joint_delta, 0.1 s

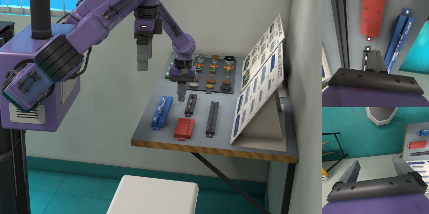R joints 138 46 83 103 76 140 -172, 387 -173 391, 0 0 -100, 0 100 0, 94. L joints 148 12 -4 108 -1 -45 98, 480 312 84, 0 0 -100, -100 7 0, 2. Torso joints 714. Base. Camera 530 -1562 868, -6 91 -40, 100 8 3

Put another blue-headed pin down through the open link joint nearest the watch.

R500501500501500500500500 L557539429576462535445498 B500500500
